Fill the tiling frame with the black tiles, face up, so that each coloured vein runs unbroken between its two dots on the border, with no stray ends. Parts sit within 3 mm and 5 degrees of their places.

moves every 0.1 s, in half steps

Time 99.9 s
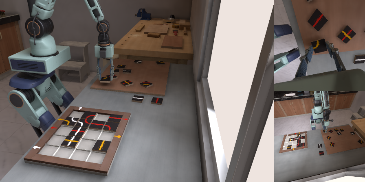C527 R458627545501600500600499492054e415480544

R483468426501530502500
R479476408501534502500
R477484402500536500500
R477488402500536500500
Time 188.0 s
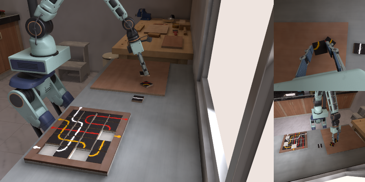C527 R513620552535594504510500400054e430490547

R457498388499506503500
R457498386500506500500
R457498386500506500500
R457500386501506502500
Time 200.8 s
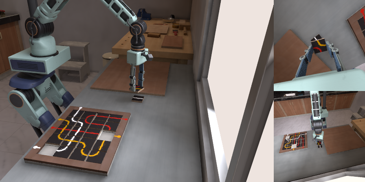C527 R501621501500600500444500417054e434499524

R466498402500486500500
R466498400500486500500
R466500402500486500500
R464500402498486501500e477514445
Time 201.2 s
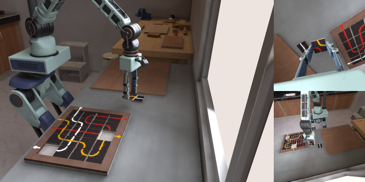C527 R494621480500600500453500412054e429500513

R463502398498486501500e475516445
R464502400500486500500e479520450
R466504402500486500500
R466506402499486498500
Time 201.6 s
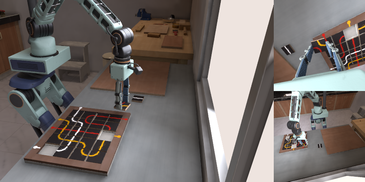C527 R486621458500600500463500407054e425505501

R464508400499486498500
R464510402498486501500
R468512405498486501500
R470516413498486501500
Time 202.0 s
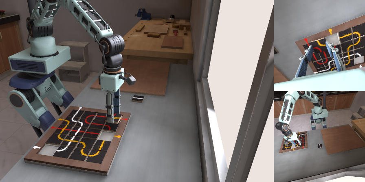C527 R478623437500600500473500404054e421513491

R475518426499488498500
R481520445499492498500
R489518468498494501500
R495516485
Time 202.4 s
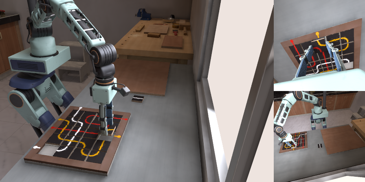C527 R473627425500600500480500402054e419521484

R498508494
hold
hold
hold
hold
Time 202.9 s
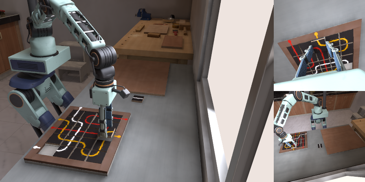C527 R473629424500600500481499402054e419522484

R502508499
R502516499
R502518499
R500512500
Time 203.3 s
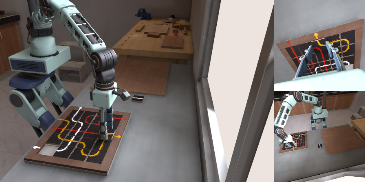C527 R473631424500600500481500402054e420524483

R500506500
R500502500
hold
hold
R500500500502500499510
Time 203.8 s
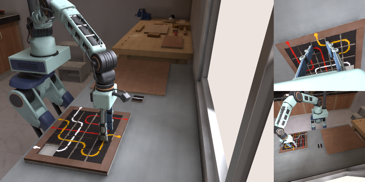C527 R473632424500600500481500402054e420524483

hold
hold
hold
hold
hold
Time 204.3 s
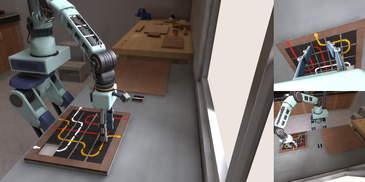C527 R473632424500600500481500402064e420525483

R500484500500500500506
R501468504
R508460523
R516462547
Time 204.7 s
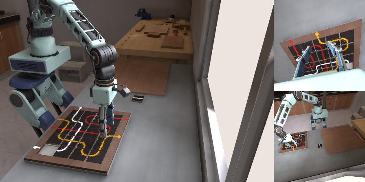C527 R474627426500600500481500402070e419521485

R526468569500502500500
R532476586
R536484593500502500500
R537488595
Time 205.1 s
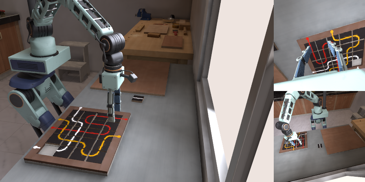C527 R481621443501600500479500402070e421510494

R534494594
R534498594500502500500
R535500596
R536502598501502502500
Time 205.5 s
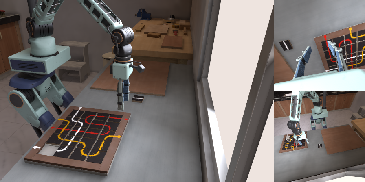C527 R489620464501600499478499402070e425503504

R536504593
R536508593502502499500e517492532
R534512594
R534516592
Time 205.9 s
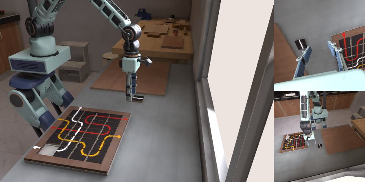C527 R497622484500600500477500403070e430501512

R532524588500502500500
R529528579
R523532562
R517532545
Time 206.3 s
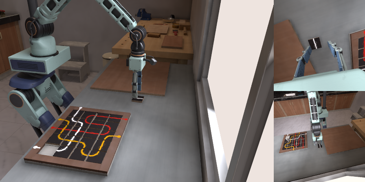C527 R503628501500600499476500403070e436503520

R510528524502502499500
R503520509
R501510502
hold
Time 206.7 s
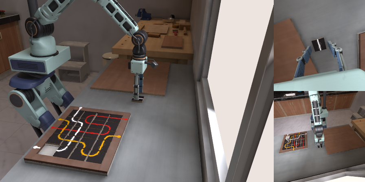C527 R504632505500600500475500403070e438506521

hold
hold
hold
R500512500
R501524502
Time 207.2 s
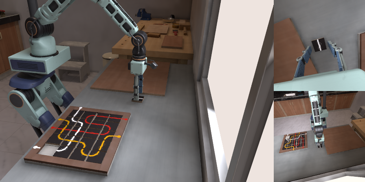C527 R504634505500600500475500403070e439506520

R501524502
R500512500
hold
hold
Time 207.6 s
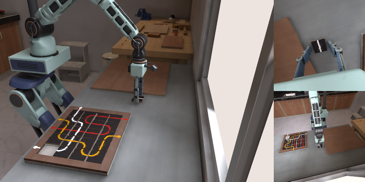C527 R504636505500600500475500403070e440508520

R500502500500500500478
hold
R500500500
hold
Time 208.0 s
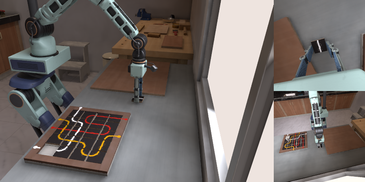C527 R504637505500600500475500403054e440508520

hold
hold
R500500500500500500493
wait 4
R500482500
R497466497
